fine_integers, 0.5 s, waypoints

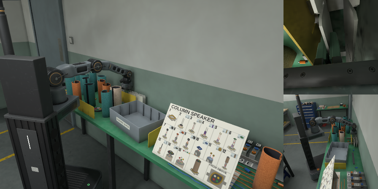R 591 -340 79, 0 0 -100, 85 -52 0, 3. Base. Camera -995 -811 707, 91 19 -36, 21 -98 2
59066,-34014,7894,-27394,-15309,20,254,0,0,0

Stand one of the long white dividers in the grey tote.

57685,-34960,16870,-27439,-15240,51,27,11,0,-2
